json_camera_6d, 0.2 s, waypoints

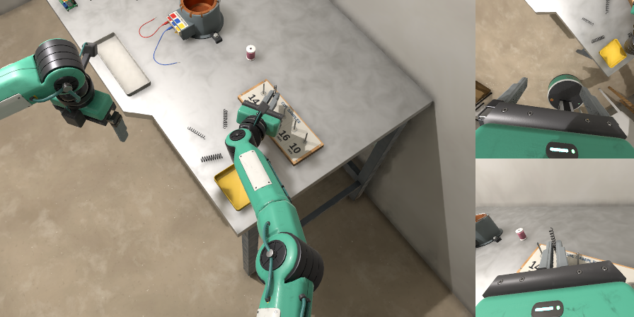R 97 -169 1244, 41 -68 61, 91 38 -19, 7. L -295 -67 962, 2 42 91, 93 32 -17, 110. Camera 1131, -2 -42 -91
{"right": {"position": [0.097, -0.169, 1.244], "rotation": [0.097, -0.628, -0.772, 0.906, 0.378, -0.193], "gripper": 0.007}, "left": {"position": [-0.295, -0.067, 0.962], "rotation": [0.358, -0.849, 0.388, 0.933, 0.315, -0.171], "gripper": 0.110}}

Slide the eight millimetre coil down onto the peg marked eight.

{"right": {"position": [0.098, -0.165, 1.252], "rotation": [0.104, -0.637, -0.764, 0.904, 0.381, -0.194], "gripper": 0.005}, "left": {"position": [-0.294, -0.067, 0.962], "rotation": [0.358, -0.850, 0.387, 0.933, 0.316, -0.170], "gripper": 0.110}}
